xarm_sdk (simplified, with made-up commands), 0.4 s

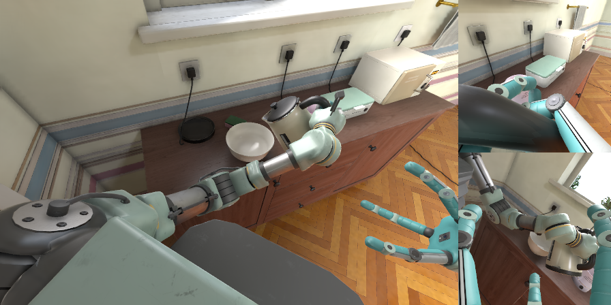R 360 -152 298, 17 98 0, 98 -17 1, 142, tips 0 -82 147, 71 41 147, -71 41 147. L 705 -30 259, 99 -4 -11, 2 -86 51, 16, tips 0 -30 103, 9 -1 147, -9 -5 147. Camera 96 33 622, 58 30 -75, 46 -89 0
right.set_servo_cartesian([360.1, -152.2, 298.4, 96.9, -89.2, 163.1])
right.set_gripper_position(850)
right.move_thumb(0.0, -81.8, 146.7)
right.move_index(70.7, 40.8, 146.7)
right.move_middle(-70.7, 40.8, 146.7)
left.set_servo_cartesian([705.5, -30.0, 258.8, 101.8, -58.7, 77.7])
left.set_gripper_position(98)
left.move_thumb(0.0, -29.8, 103.1)
left.move_index(8.7, -0.8, 146.5)
left.move_middle(-8.9, -4.6, 147.0)

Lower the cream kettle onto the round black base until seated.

right.set_servo_cartesian([359.3, -152.1, 298.8, 95.8, -89.1, 164.1])
right.move_index(70.7, 40.8, 146.8)
left.set_servo_cartesian([705.2, -18.8, 256.3, 96.3, -40.7, 84.4])
left.set_gripper_position(132)
left.move_thumb(0.0, -31.6, 100.6)
left.move_index(9.3, -10.8, 146.5)
left.move_middle(-9.4, -5.0, 147.3)
